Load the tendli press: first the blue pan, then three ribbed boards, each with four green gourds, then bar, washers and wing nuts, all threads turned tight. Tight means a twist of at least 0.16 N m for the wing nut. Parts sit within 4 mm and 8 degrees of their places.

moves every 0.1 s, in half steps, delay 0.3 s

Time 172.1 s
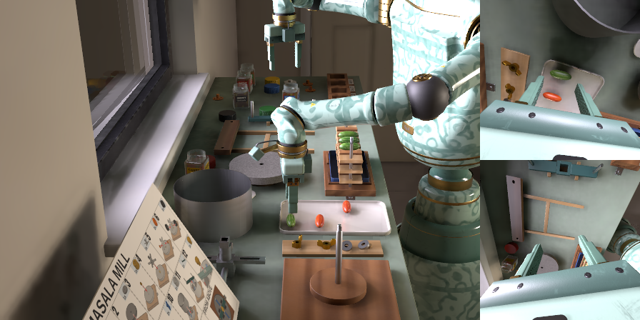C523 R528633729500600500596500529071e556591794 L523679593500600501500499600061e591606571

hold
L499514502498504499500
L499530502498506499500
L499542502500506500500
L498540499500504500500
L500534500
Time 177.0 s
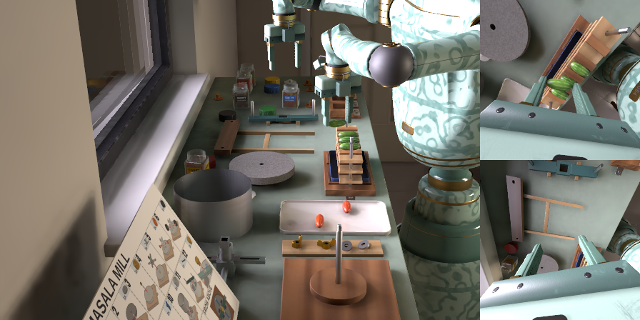C523 R528633729500600500596500529071e556592794 L558653659501600499597500526051e575594591

L511534521
L503524503
hold
hold
hold
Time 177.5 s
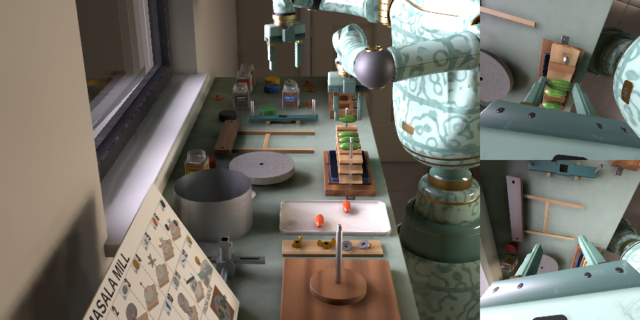C523 R528633729500600500596500529071e556591794 L568659678501600499599499489051e571601606

L501514498
L500526500
L500530500
L502522501
L502512501
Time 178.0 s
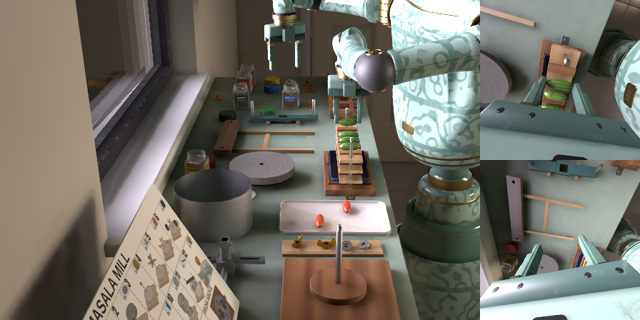C523 R528633729500600500596500529071e556591794 L568661678501600499599499490051e571602606

hold
hold
L500502500500500500510
hold
hold
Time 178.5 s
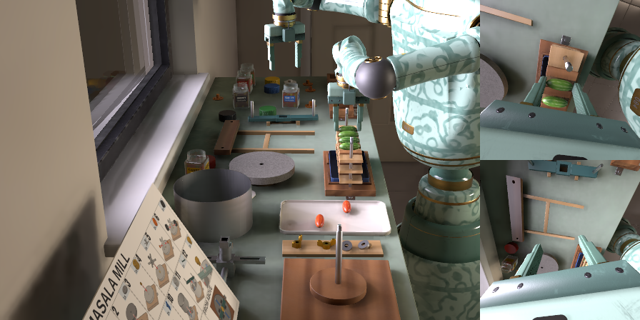C523 R528633729500600500596500529071e556591794 L568666678501600499599499490051e572606606

hold
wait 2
R486508503502504501491 L501480496
R467516509504508501500 L502458490
R440528516504516500500 L503434471
R422538519506522500500 L502422449500496500500e508442445
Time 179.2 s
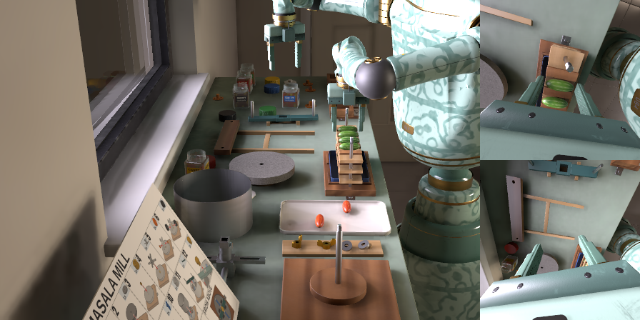C523 R528633729500600500596500529071e556591794 L568666678501600499599499490061e572606606

R412544522508524501500 L504428422500490500500e521448422
R408544522510524502500 L505444403500486500500e535458409
R407544524510524502500 L505462393500484500500e548470398
R407546524509524504500 L506474389498486499500e558478400
R407548524507526503500 L507478387498486499500e568488402
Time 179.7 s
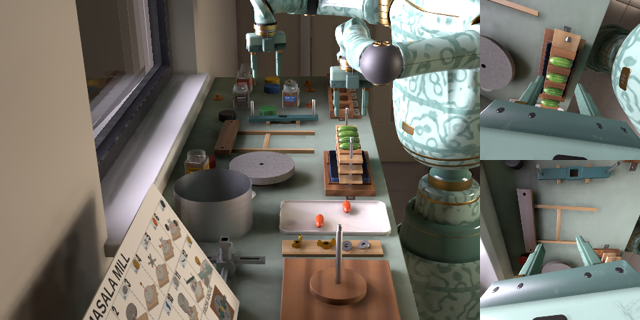C523 R515640732500600504599499517062e552595789 L568652671500600500600500492061e574594596

R412550524507524503500 L506480384498486499500
R438568517507516503500 L506482384498486499500
R465580508503510503500 L506480384500486500500
R486572503501504503500 L507480387500486500500
R495550502 L507480387498486499500
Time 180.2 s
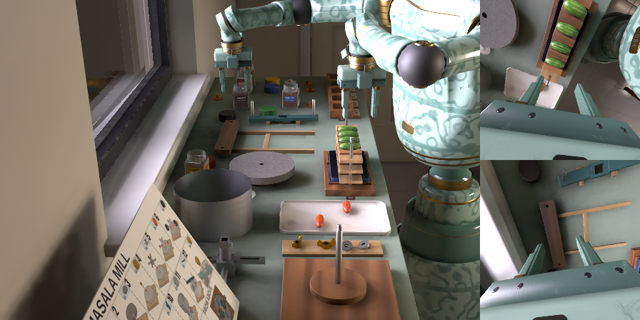C523 R488654739502599512600499493062e544600777 L570643640500600500600500506061e590589570

R500526500 L506480384498486499500
L506482384498484499500
L505482386498486499500
L505480393498486499500
L503484413498490499500
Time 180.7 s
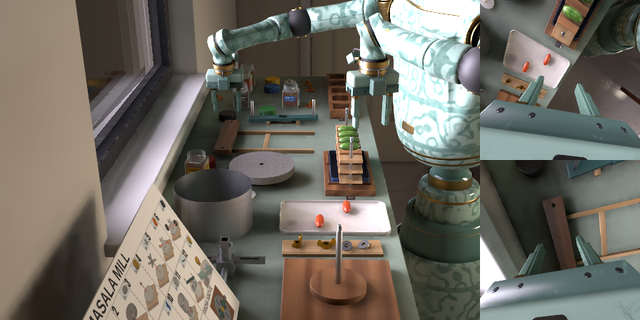C523 R483669740502599514599499489062e543608772 L571637610500600501598500518061e615588552

L504490439498492499500
L501496468
hold
hold
hold
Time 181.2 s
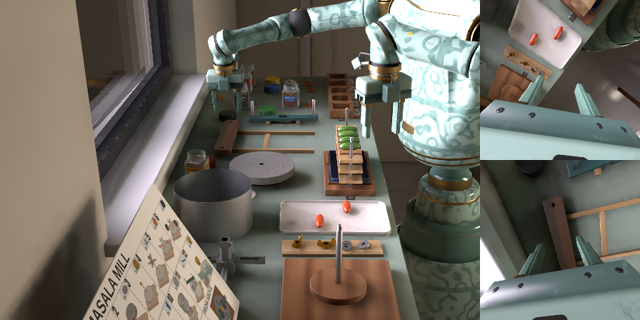C523 R483669740502599514599500489062e543608772 L572633587500600501596499529061e632588546

hold
R501516503
R500536504
R500558504502500501500
R501570503
R504566501
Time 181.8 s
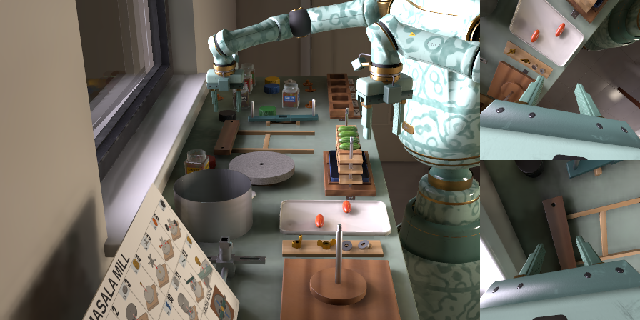C523 R483670740501599514599500489062e543608772 L572633585500600500596500529061e633588546

R501552503
R499538502
R500530500500498500500
R502516501
R502506501
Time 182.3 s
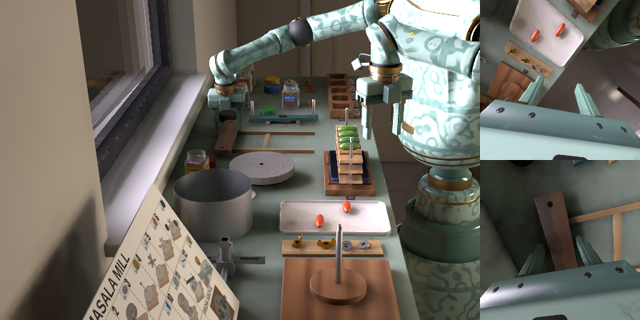C523 R483686741501599514599500489062e543616769 L572633585501600500596500529061e633588546

hold
hold
R501498498500500500460
R500498500500500500460
R500498500500500500460
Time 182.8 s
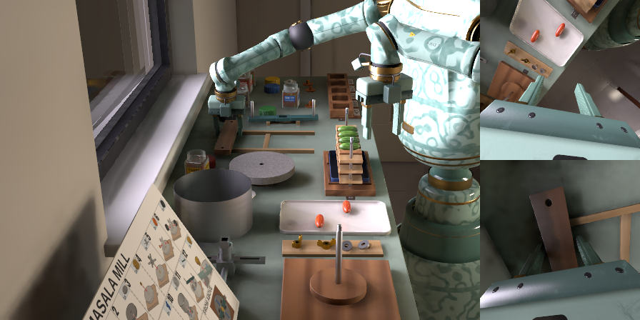C523 R483690741501599514599500490062e544618768 L572633585500600500596500529061e633588546

R502498501500500500490
R502498501500500500490
R500498500500500500490
R500498500
hold
hold
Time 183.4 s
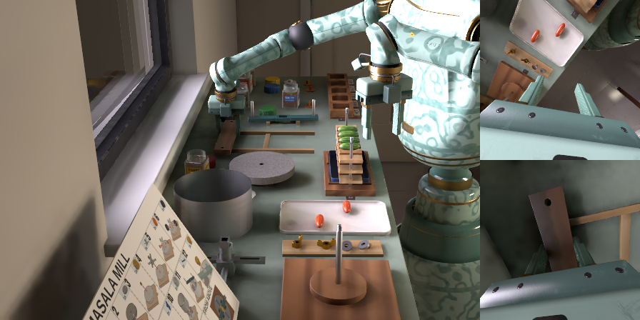C523 R484690741502599514599500490048e544618768 L572633585501600500596500529061e633588546

R502478501
R502454501
R500424500
R502400501
R506386496
R513386490
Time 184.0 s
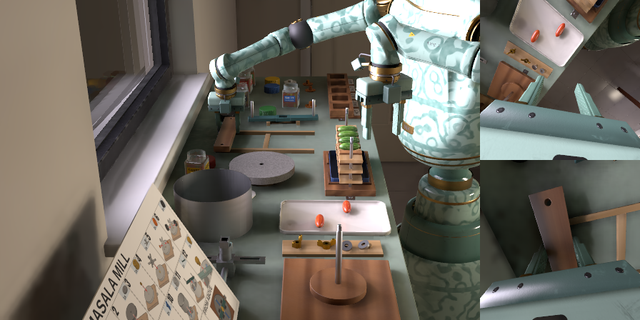C523 R483686741501599515599500490048e544616769 L572633585501600500596500529061e633588546

R528394477
R547406460
R568432447
R583458436499500497500
R589480429
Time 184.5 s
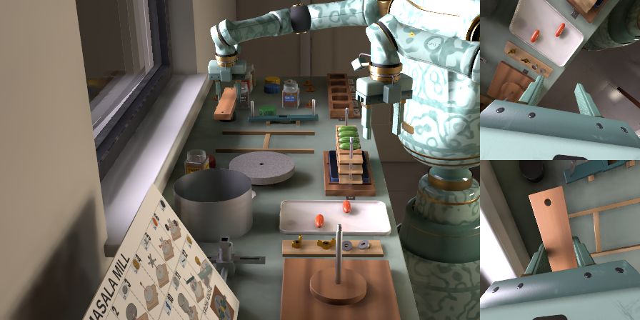C523 R486659739501599515599501490048e543604775 L572633585501600500596499529061e633588546

R591492426500498496500
R591498426
R591498426
R593498425497500497500
R593498425
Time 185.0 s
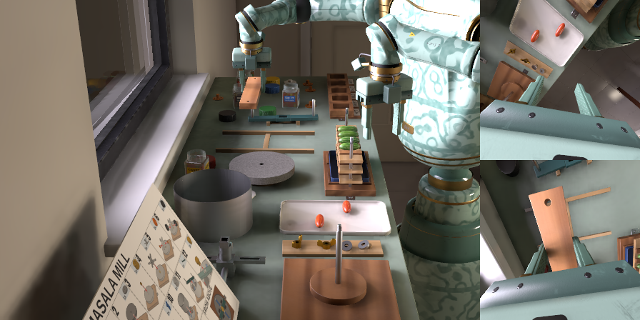C523 R506649722501599515600500490048e543597776 L572633585501600500596499529061e632588546

R593500425
R593500425499498497500
R593498425
R593498426
R593500426499500497500e480498419
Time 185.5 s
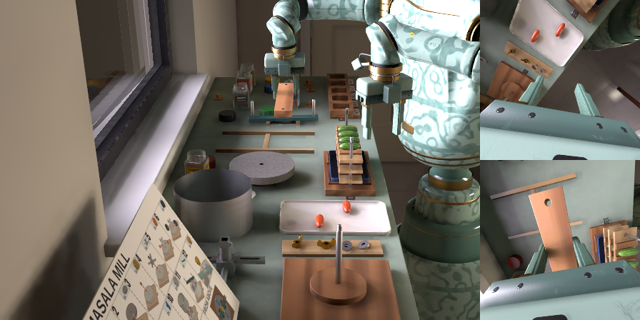C523 R529649704502599514600499490048e539594767 L572633585501600500596500529061e632588546

R591500426497500497500
R591502426
R587502431
R570506448499498497500
R546508464
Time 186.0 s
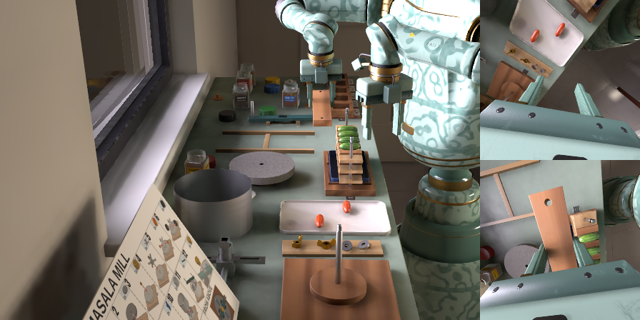C523 R551649686503599514600498491048e533592747 L572634585501600500596500529061e632588546

R522506481
hold
L502498501
hold
R502500501
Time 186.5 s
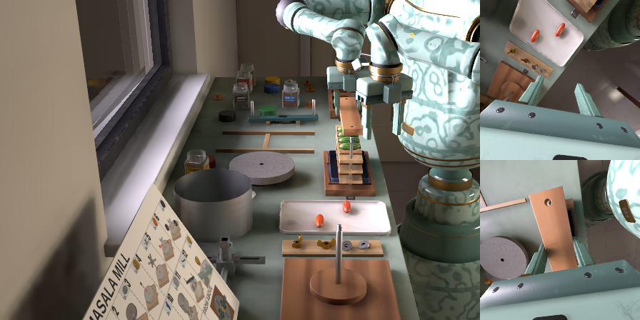C523 R568651673504599513600497492048e533591730 L572633585501600500596500529061e632588546

R499502502497502501500
R499504504
R498508506498502499500e500518511
R499512504
R499514502
R500514500
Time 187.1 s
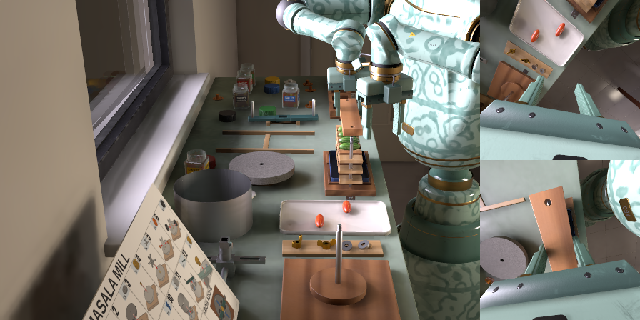C523 R568652673504599512600497491048e533592731 L572633585501600500596500529061e632588546

R500508500
hold
hold
R500504500
R500510500
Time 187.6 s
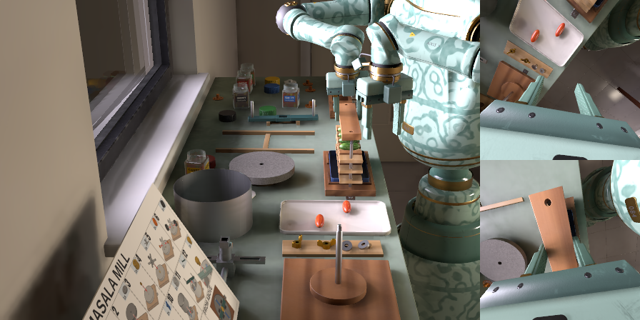C523 R567655673505599511600496491048e533596732 L572633585501600500596500529061e633588546

R500514500
R500516500
R497516501
R497516501
R497510501
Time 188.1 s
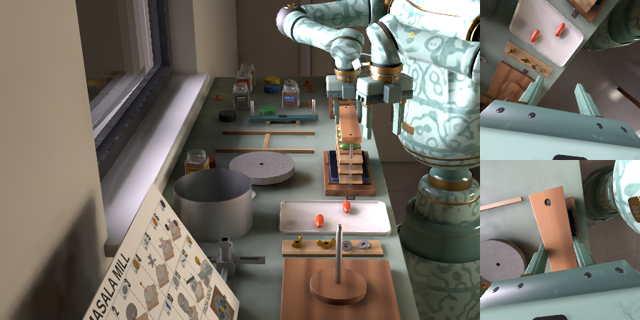C523 R568657673505599511600496491048e534598732 L572633585500600500596500529061e633588546

hold
hold
hold
R500504500499500504500
R500508500498500506500
R502510501498500506500
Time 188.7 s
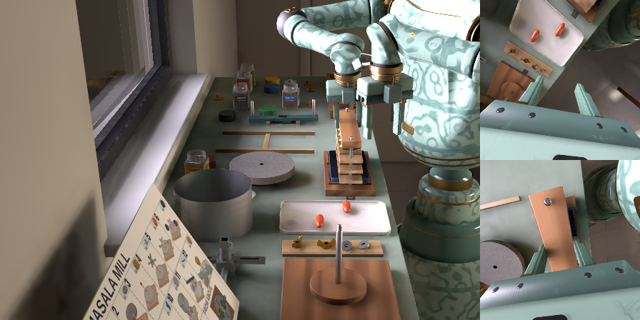C523 R568660673505599511600496491048e534600732 L572633585500600500596500529061e633588546

R503508499499500504500
R503506499
hold
hold
hold
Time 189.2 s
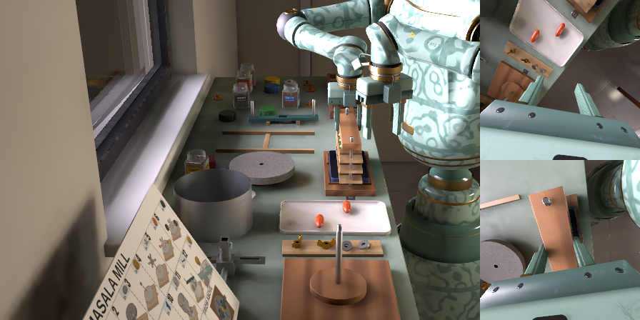C523 R568662673501599511600500491048e534601731 L572633585501600500596500529061e633588546

hold
R502500501498500499515
hold
hold
R500500500
